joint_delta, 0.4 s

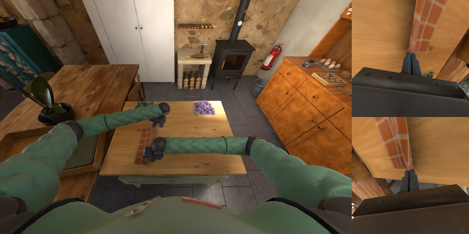R joints 42 23 -89 118 41 -69 93, 426 173 844, 0 43 -90, 0 -90 -43, 2. L joints 52 34 -80 99 45 -106 -116, 689 173 843, 0 44 -90, 0 90 44, 2. Torso joints 855. Base. Head 0 50. Camera 141 2 1609, 64 0 -77, 0 -100 0

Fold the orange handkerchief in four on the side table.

R478555499505494573465498 L497449477457477484514498
